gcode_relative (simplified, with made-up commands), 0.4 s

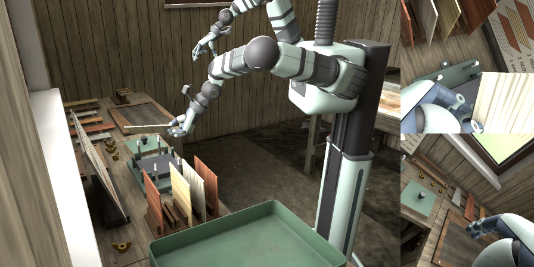R 437 -354 361, 0 0 -100, 100 0 0, 81, tips 13 -11 103, 20 89 104, 5 90 105, -9 34 56. L 610 73 200, 86 -39 -32, 6 -55 83, 0, tips 13 -35 104, 21 -44 106, 5 -44 105, -9 -36 47. Base. Camera 569 1078 611, -6 -92 -40, -100 8 -3

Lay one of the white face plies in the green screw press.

T2 G91 G1 X-6.7 Y-35.0 Z-56.3 A-23.2 B2.1 C15.5 S0.0
